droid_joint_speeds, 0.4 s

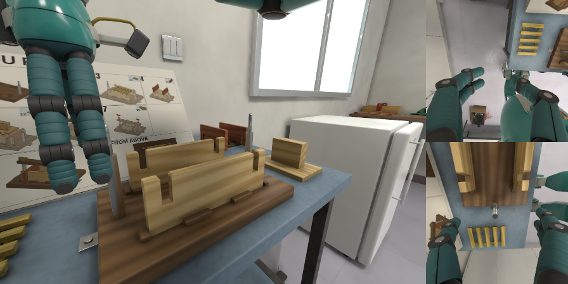R joints 114 49 -75 113 -79 89 88, 405 -42 124, -3 -1 -100, -100 -1 3, 126, tips 0 -74 145, 12 74 146, -12 74 146. L joints 111 85 -51 120 -61 108 -22, 375 243 274, 0 0 -100, 0 -100 0, 44, tips 0 31 146, 12 -30 147, -12 -30 147. Torso joints 419. Base. Head -36 15. Camera 176 -55 180, 78 -57 -26, -59 -81 0

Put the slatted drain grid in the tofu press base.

[0.05, -0.71, -0.12, -0.67, -0.18, -0.06, 0.02, 0.00, 0.000, 0.000, 0.000, 0.000, 0.000, 0.000, 0.000, 0.000, 0.000, 0.00, 0.00, 0.00, 0.00, 0.00, 0.00, 0.00, 0.65, 0.000, 0.000, 0.000, 0.000, 0.000, 0.000, 0.000, 0.000, 0.000, 0.000, 0.000, 0.000, 0.000, 0.00, 0.00]
